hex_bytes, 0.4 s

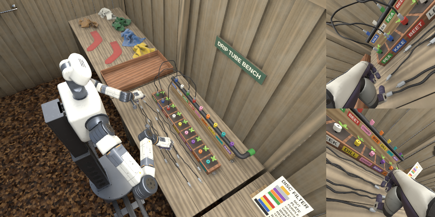R 14 1291 641, 16 98 -13, 97 -13 21, 11, tips 18 28 107, 17 66 108, 6 43 74, -10 41 66, -21 39 60. L -201 1315 1081, -5 95 31, -81 15 -57, 11, tips 17 -29 107, 17 -66 108, 7 -43 74, -10 -40 66, -21 -39 60. Base. Camera 2204, -1 80 60, 100 1 0

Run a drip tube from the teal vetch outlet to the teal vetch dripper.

6177049FB7FB4D2576E288008008008008008008008008008008008008008008006EE88A8DF79061599EE19800800800800800800800800800800800800800800800800800800
